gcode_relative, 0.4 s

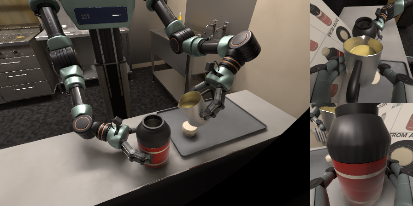R 651 71 61, 50 86 -13, 87 -50 0, 97, tips 0 -58 146, 12 55 147, -12 55 147. L 638 231 161, 16 -68 -72, -99 -12 -11, 66, tips 0 43 146, 12 -40 147, -12 -41 147. Base. Camera 975 -17 462, -78 24 -58, 31 95 -1

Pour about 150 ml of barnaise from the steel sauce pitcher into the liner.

T1 G91 G1 X0.1 Y-0.7 Z-0.1 A0.0 B0.0 C0.0 S81.5
T2 G91 G1 X24.2 Y-64.7 Z18.8 A7.8 B2.1 C-7.8 S51.7
M100 (base) 0.0 0.3 0.0
